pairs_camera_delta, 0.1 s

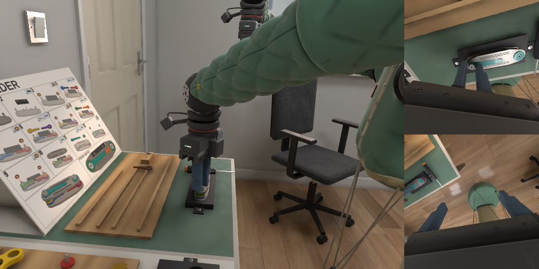R 139 -217 893, -4 95 32, 34 -29 89, 110. L -3 111 665, -4 95 32, 52 -25 82, 19. Base. Camera 1190, 4 -95 -32

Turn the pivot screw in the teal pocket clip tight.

R: position x=+0 y=+0 z=+0 | L: position x=+1 y=+0 z=+0 rotation rx=+1.3 ry=-25.6 rz=-8.3 | base forward=+0 left=+0 turn_left=+0.0
